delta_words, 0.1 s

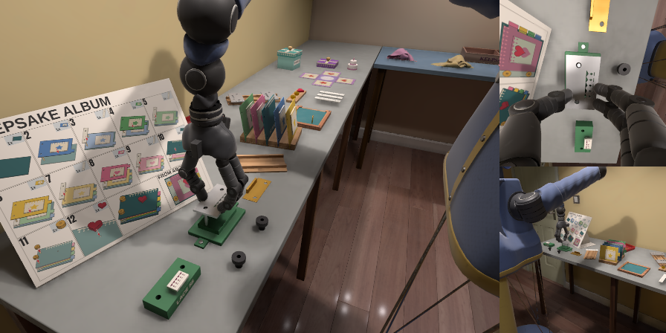R -73 419 536, 2 100 0, 91 -2 -42, 35, tips 0 -29 176, 15 28 177, -15 28 177. Base. Camera 509, 1 54 84, 100 -1 0

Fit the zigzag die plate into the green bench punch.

R right 1 down 2 near 1 tipaway 0 close 15t500528488i500477492m500478492 B500500500
